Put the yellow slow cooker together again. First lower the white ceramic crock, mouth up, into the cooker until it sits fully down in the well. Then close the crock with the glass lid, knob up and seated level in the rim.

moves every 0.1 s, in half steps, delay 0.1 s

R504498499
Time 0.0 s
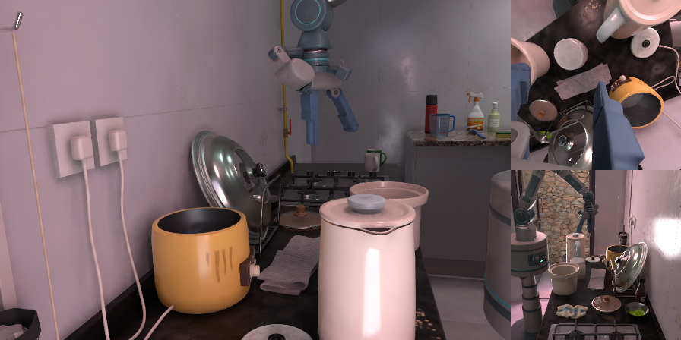C511 R533524463500600500413500451090e604403433

R517504510500504500500
R538512528500508502500
R562520547500514502500
R578526560500516502500
R586530565500518502500
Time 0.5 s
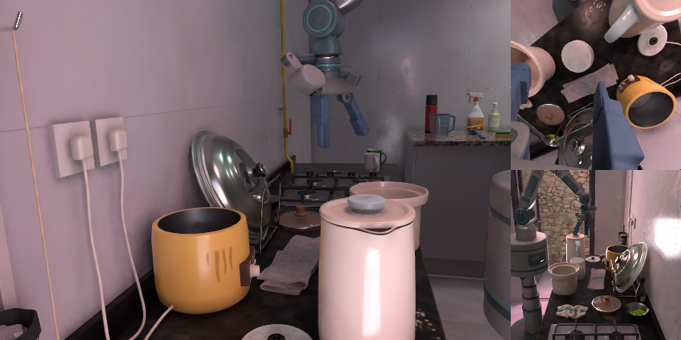C511 R544528471499600500409499459090e608402436

R588532565500518502500
R588532565502520502500
R587532567502520502500
R587530567502518500500
R587532569502518500500
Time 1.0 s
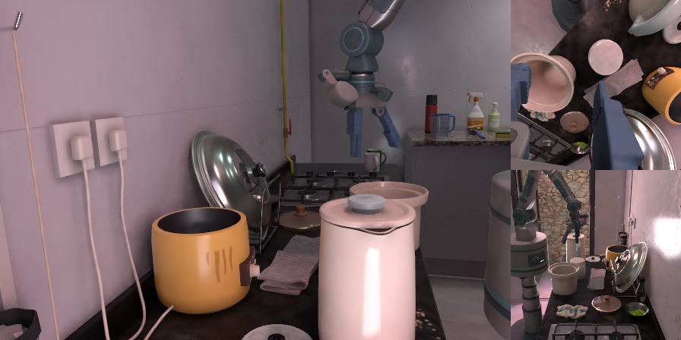C511 R566537488497600499403497474090e615402445

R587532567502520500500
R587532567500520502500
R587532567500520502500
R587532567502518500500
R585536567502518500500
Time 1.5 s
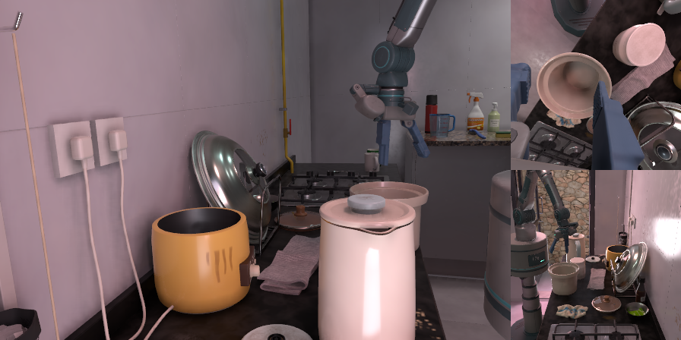C511 R588546506494600499401494491090e620405457

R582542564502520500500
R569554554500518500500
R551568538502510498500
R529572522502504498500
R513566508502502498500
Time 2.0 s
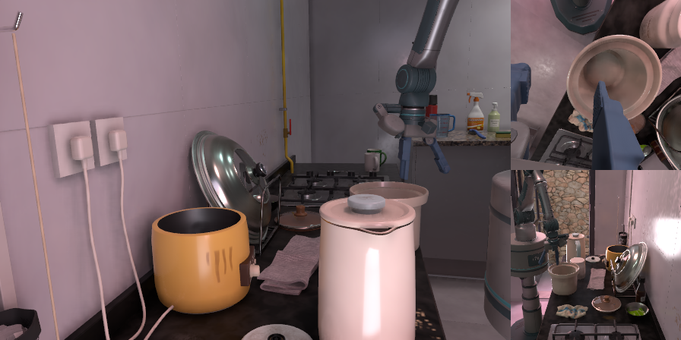C511 R603561518493600500400493503090e623413474

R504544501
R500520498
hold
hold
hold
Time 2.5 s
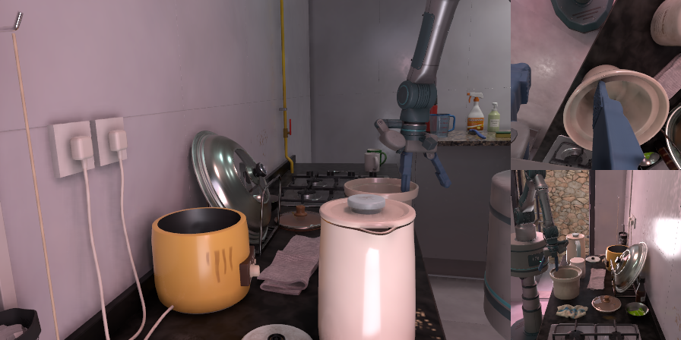C511 R603567518494600500400494503090e621417478

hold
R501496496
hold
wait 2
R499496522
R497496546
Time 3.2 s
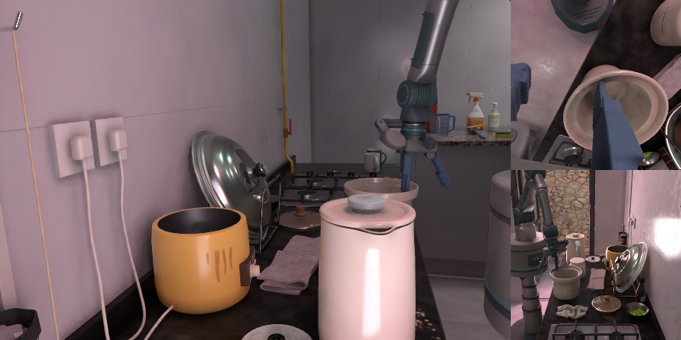C511 R603567519494600500400494503090e621417478

R497500562
R499508561500500500479
R506526539
R512546518500500500463
R514554502
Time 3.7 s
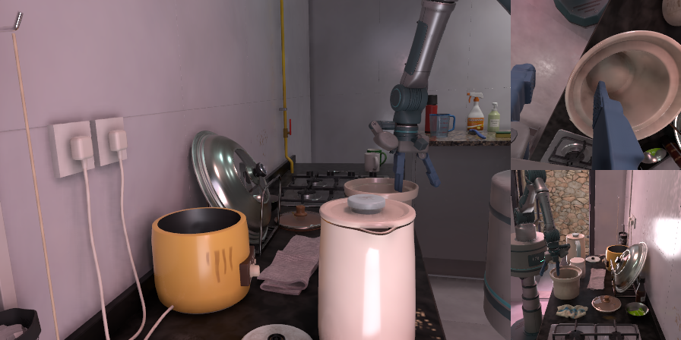C511 R604572531494600499400494503064e622424487

R512552498502500500481
R513542496
R508534497
R504518499
hold
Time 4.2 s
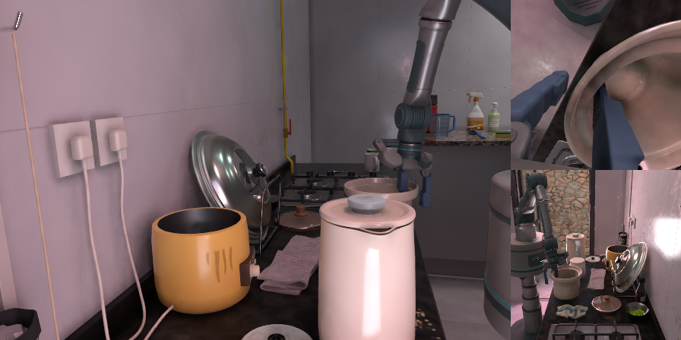C511 R607583531494600500400494503045e621431493

hold
R501498496500500500460
R500498498500500500460
R500498498500500500460
R500498498500500500460
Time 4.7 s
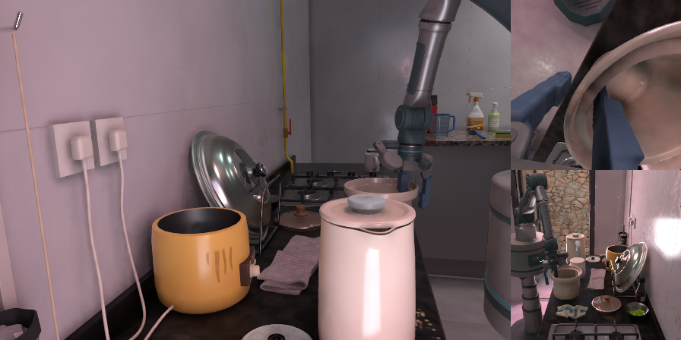C511 R607583531494600500400494503018e621431493

hold
hold
R498494498502500502500
hold
hold
R500480498
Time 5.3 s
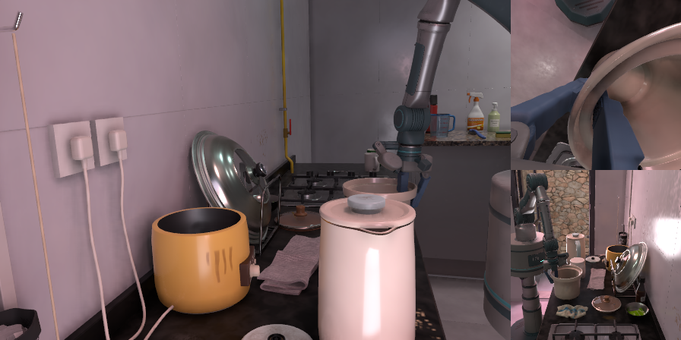C511 R607583531495600500400495503010e621432493

R500462498
R498444500
R498430498
R498430500
R498440500
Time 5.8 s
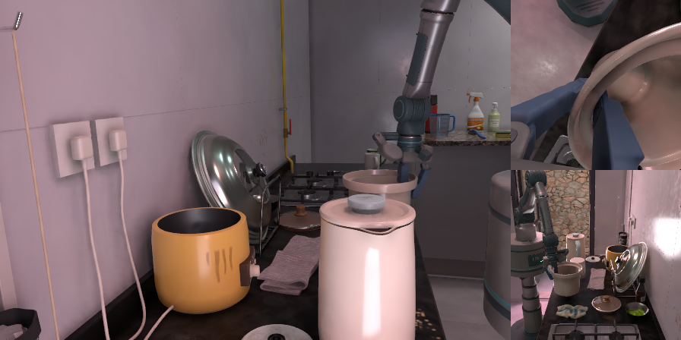C511 R607573531496600500400496503010e623423486

R498464498
R498482498
hold
R498492500501500506500
R498492498501500508500
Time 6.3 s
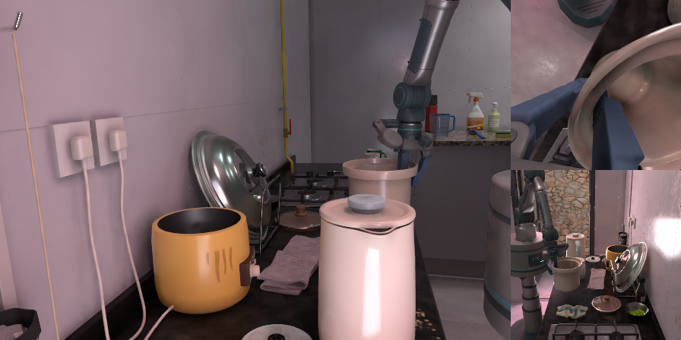C511 R607568531496600500400496503010e623421484

hold
hold
R479472489
R457452478499500506500
R436434469
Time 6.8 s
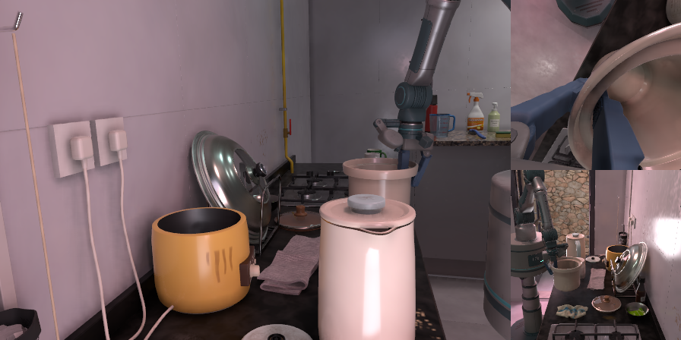C511 R605566530495600500400495503010e622419481

R427428463
R421422460
R417420458
R415422455
R414426453
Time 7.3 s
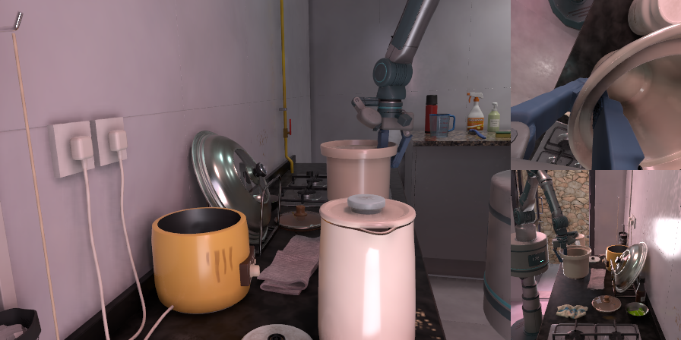C511 R586549521495600500400495503010e617410465

R412430451
R410432449
R409436444
R410442440
R408450438499498506500
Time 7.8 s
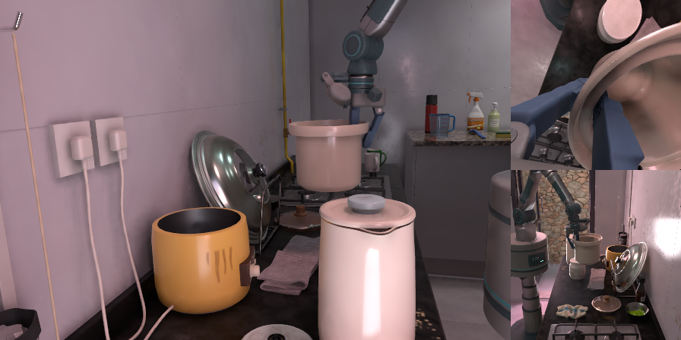C511 R563533508495600500400495503010e612405452

R408458436
R404468436
R402476435
R402484435
R402492435
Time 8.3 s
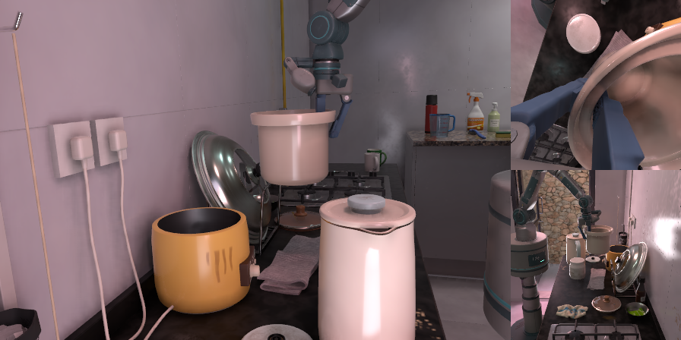C511 R538526492496600500400496503010e603407445

R402500435
R402504437
R400508439
R402510439
R406512440
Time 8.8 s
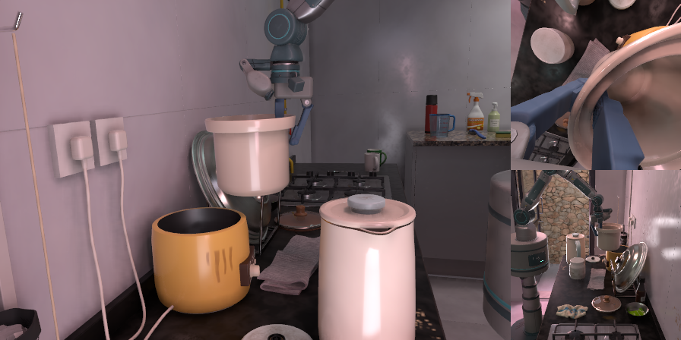C511 R513529477496600500400496503010e588414442

R409512442
R418510450
R431508458
R446504468499500508500
R461500476
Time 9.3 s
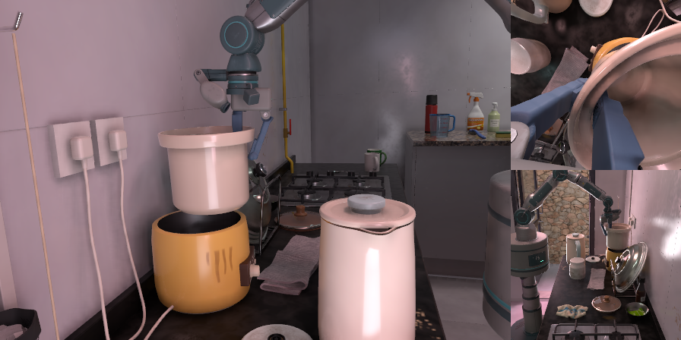C511 R492534464495600500400495503010e575423438

R478496487499500506500
hold
hold
R502490500
R502492500
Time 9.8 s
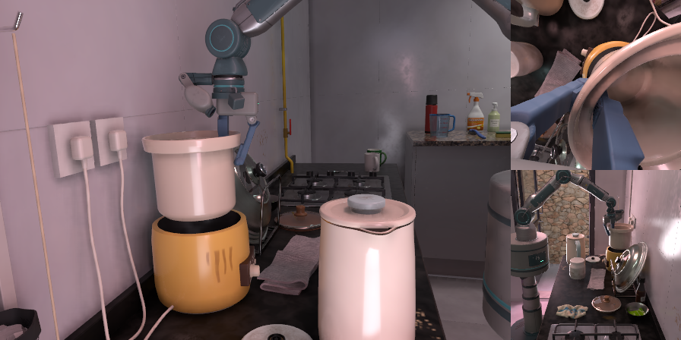C511 R488535461495600500400495503010e573425438

R502506500
R502520500
R502530500
R502532500
R502536500
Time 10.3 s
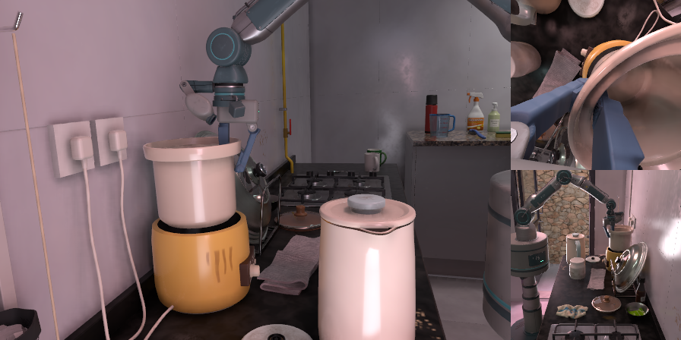C511 R488541462495600500400495503010e570428438

R502540500
R502550500
R502560498
R502558498
R502548498
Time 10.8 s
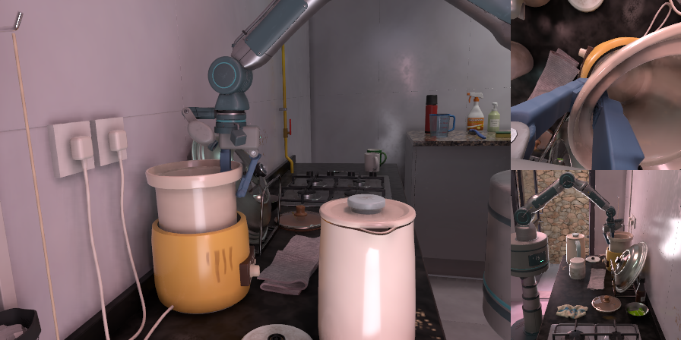C511 R488556462495600500400495503010e565435440

R502534498
R502522500
R502508500
hold
hold
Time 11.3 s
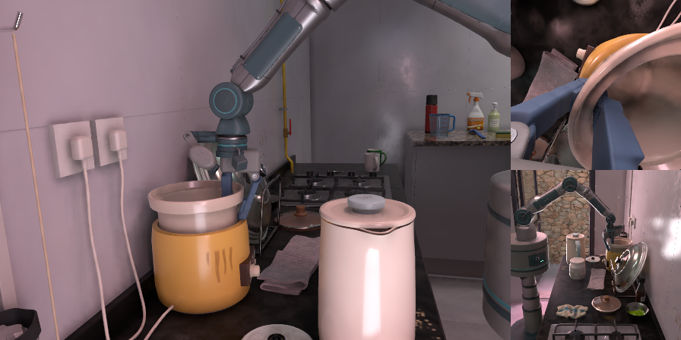C511 R488565462495600500400495503010e562439441

R502492498499500506504
R500496498500500502509
hold
R502496498500500502510
hold
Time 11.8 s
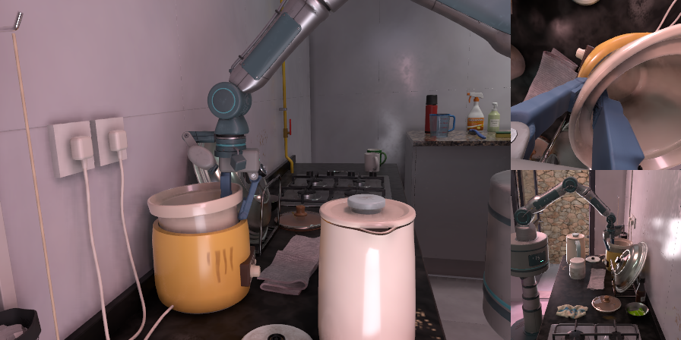C511 R487564462496600500400496503015e562439441

R506500499
hold
hold
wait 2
R502500498500498502494
hold
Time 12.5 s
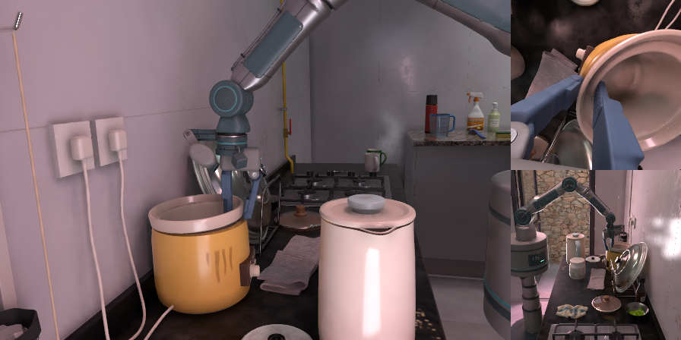C511 R488564462495600499400495503022e562439441

hold
R500500500502500500500
R500500500502502500490
hold
R500498498500500502500
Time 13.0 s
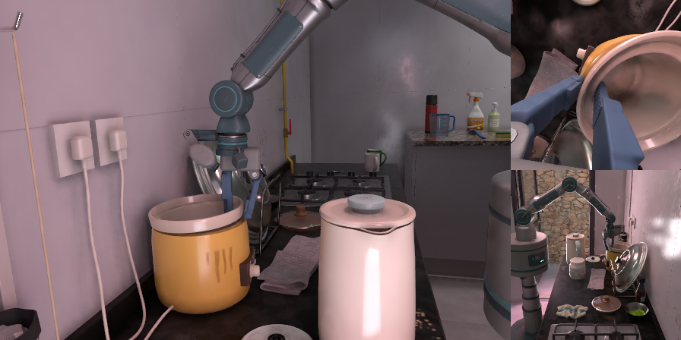C511 R488564462495600500400495502020e562439441

R500498498500500502510
R500498500500500502507
R500496500500500502516
R504496499
R504494499500500502516
R504492499
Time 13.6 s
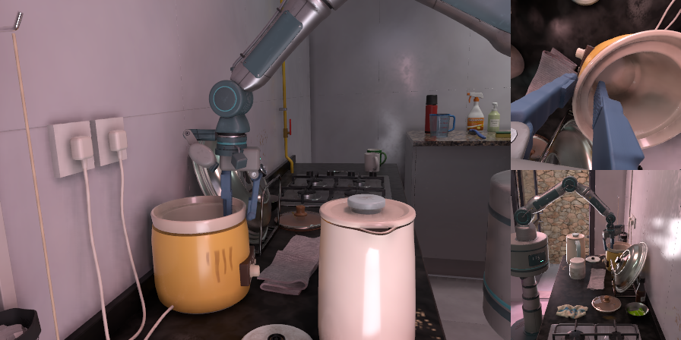C511 R488564462494600499400494502046e563438441

R504492499
R502478498
R502462500
R504442503
R509434505
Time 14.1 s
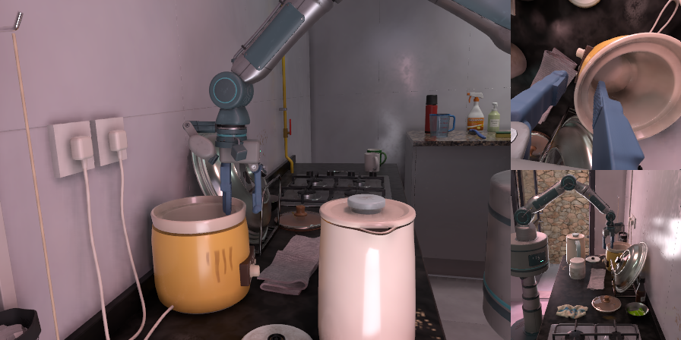C511 R488557462494600499400494502046e565435440

R521432511
R534438519
R537448522
R536460519
R523476511
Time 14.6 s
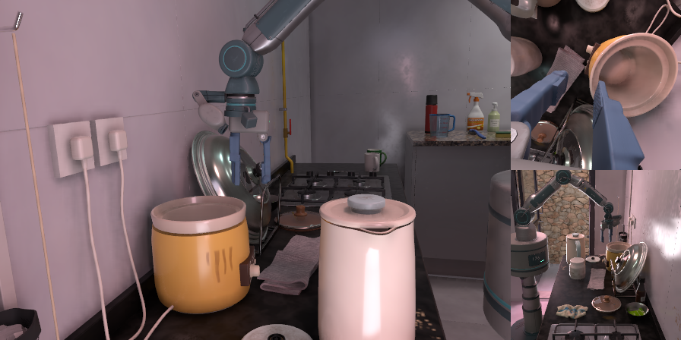C511 R494543466494600499400494502046e574425441

hold
hold
hold
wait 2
R506496501
R506496501
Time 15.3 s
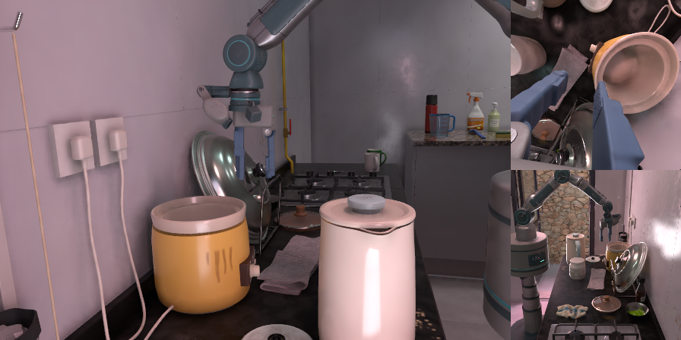C511 R495542467494600499400494502046e575424441

hold
R504496499
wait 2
R521496525502504502500
R539494554501506504500
R555492581501508508500
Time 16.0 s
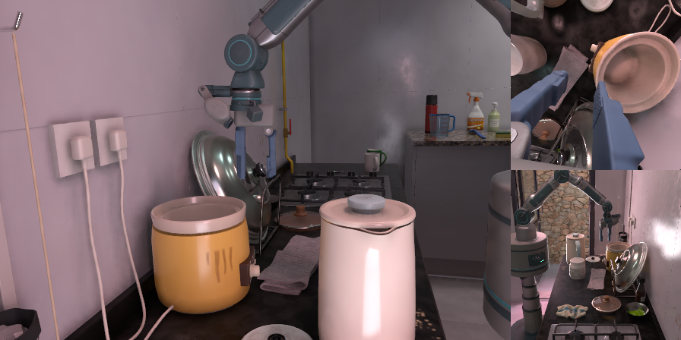C511 R498542470494600500400493504046e577423443

R562494592503510508500
R565496596503512508500
R563498596503512508500
R561500598503512510500
R560504600505512511500
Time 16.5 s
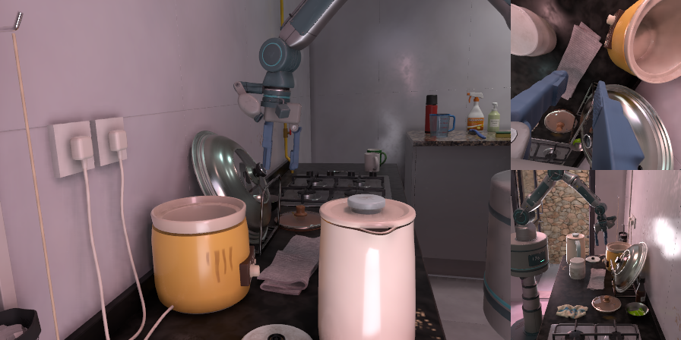C511 R513541494486599502402486513046e588419453

R560510602505512511500
R558514601505512509500
R554518601503510508500
R552524600503510508500
R548530602505510509500
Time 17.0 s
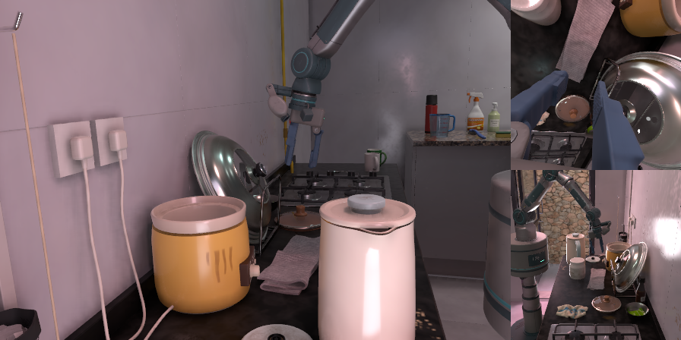C511 R527545520477597506405477522046e595421466

R546536602505512509500
R538542600505512509500
R532548600503512508500
R524554598503510508500
R518556598505510509500
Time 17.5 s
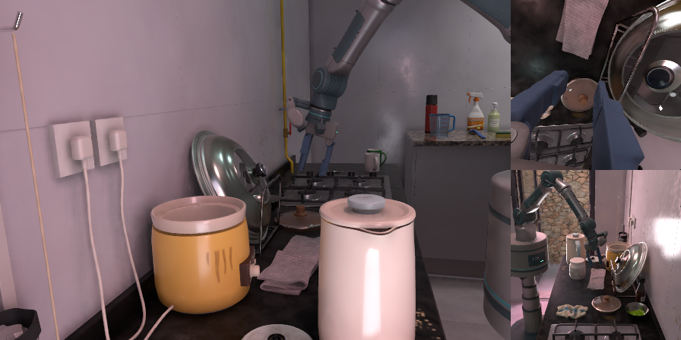C511 R538558549470595511410468531046e597433483

R511560594505512511500
R505564592505512511500
R497566589505512511500
R492564582505510509500
R489554565505510507500
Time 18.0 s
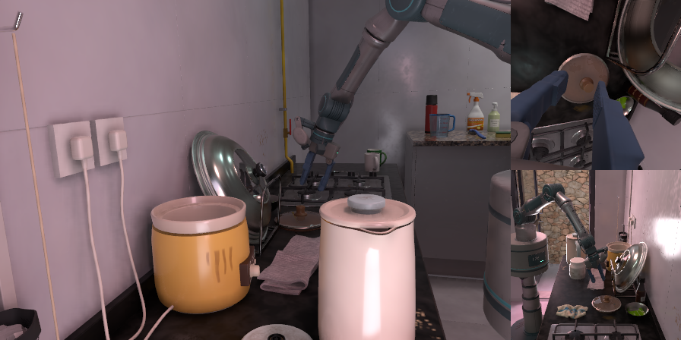C511 R539573570464592516416461538046e597453498

R489540547503508507500
R492520525
hold
hold
hold
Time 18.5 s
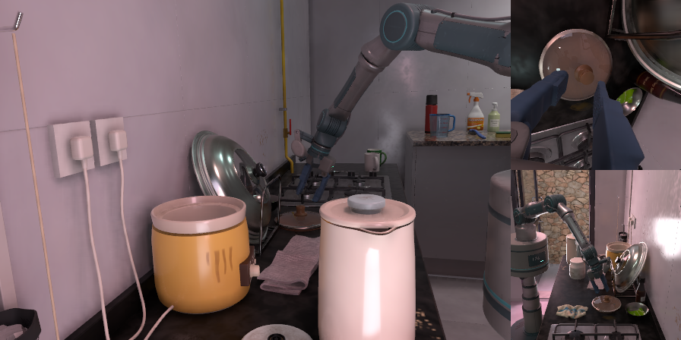C511 R537581579462591518419458541046e597461501

hold
hold
R498498498
hold
R499498496
hold
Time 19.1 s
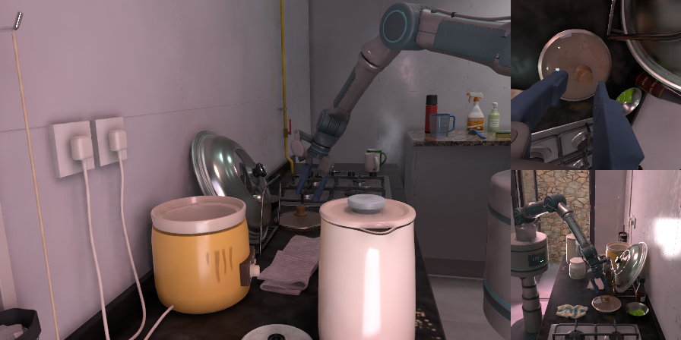C511 R537581579462591519419458541046e597461501

hold
hold
R493518503
R487538508
R485548508
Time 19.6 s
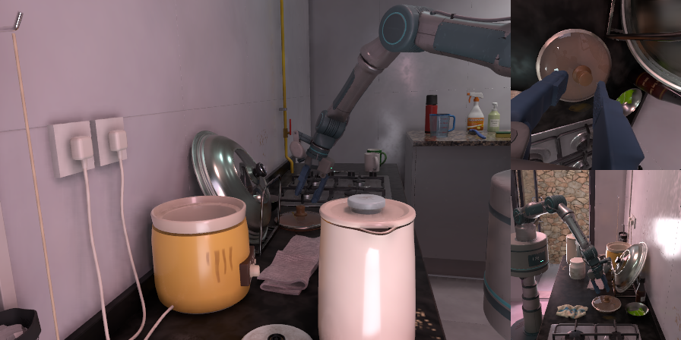C511 R535585579462591518419458541046e596466502

R487538508
R489532505
R492528503
R496516501
hold
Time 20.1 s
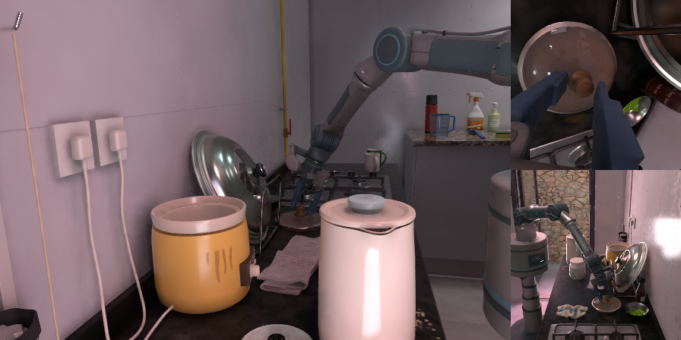C511 R532594581462591518419458541046e594475504

hold
R503498496502500500460
R501498496502500500460
R500498498500500500460
R500496498500500500464
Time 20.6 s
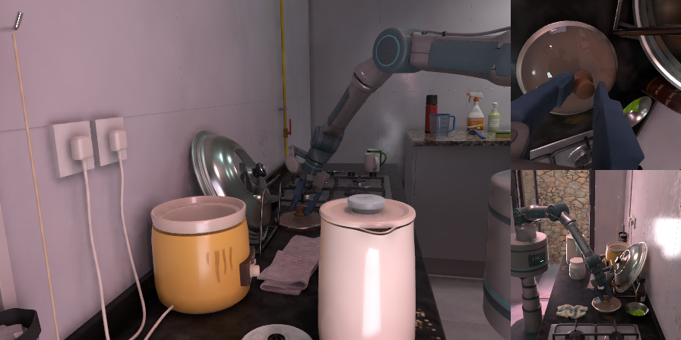C511 R532594581462591519419458541033e593475504

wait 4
R502496498
hold
R504494499
hold
hold
hold
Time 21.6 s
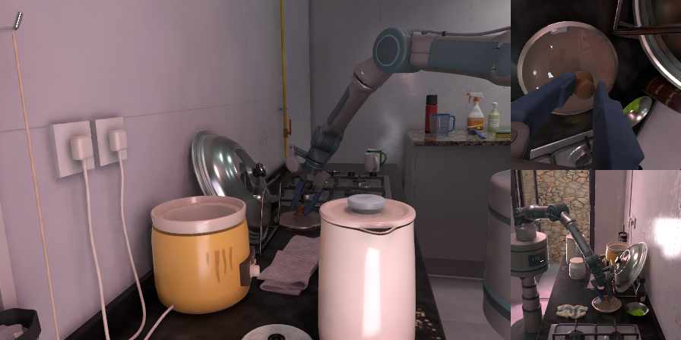C511 R533594581462591519419458541033e594474504

R512476500
R522456503
R530438504
R530440502
R520458501
R508482499
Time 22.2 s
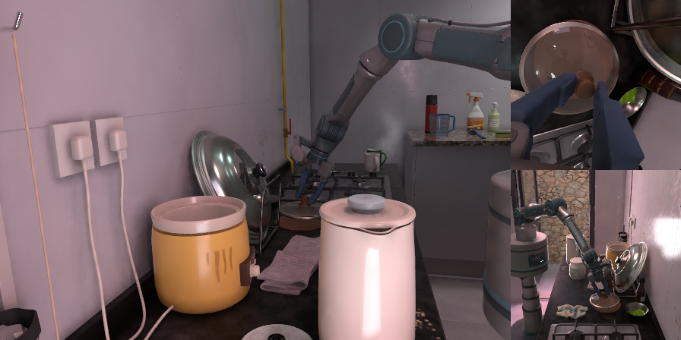C511 R538583582462590519419457541032e598464503

hold
hold
hold
hold
R523478479
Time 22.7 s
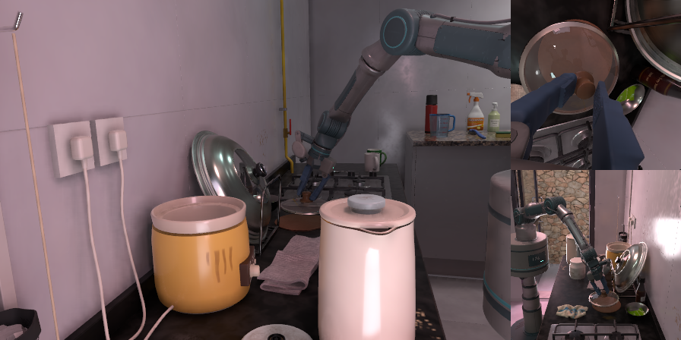C511 R538582582462591519419458541032e598464503

R542462458
R558442436
R558436419
R545432410
R530432403496500497500
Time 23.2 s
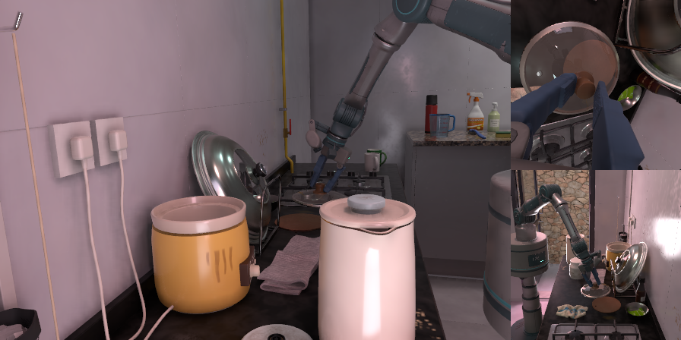C511 R550569567462590520419457540032e604442494

R508432400
R493432398
R476436398
R464440398498498498500
R456442401
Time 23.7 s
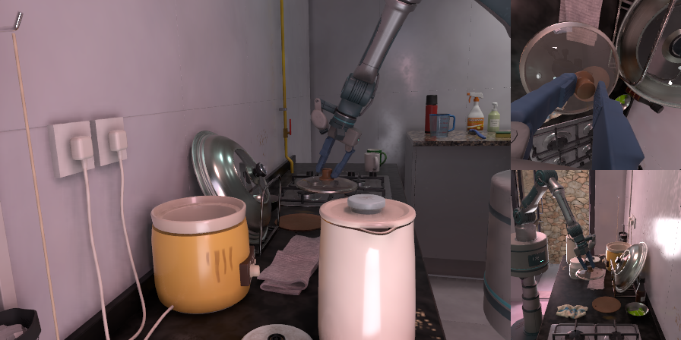C511 R547553542463591519419458541032e605422476

R450442402
R447444403
R443448405
R439454406
R433460407
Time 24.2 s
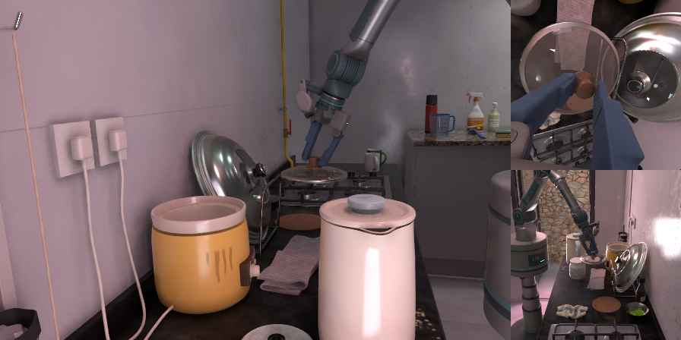C511 R533541518464591519418459541032e602412459

R426468411498500500500
R421472414
R417480417
R413486419
R410496422498498500500
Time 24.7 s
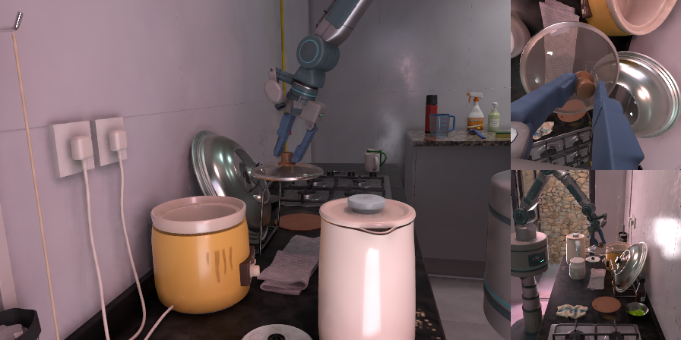C511 R512536497464592519418460541032e595412447

R407500428
R407502430498500502500
R405502430
R405504430
R407504432
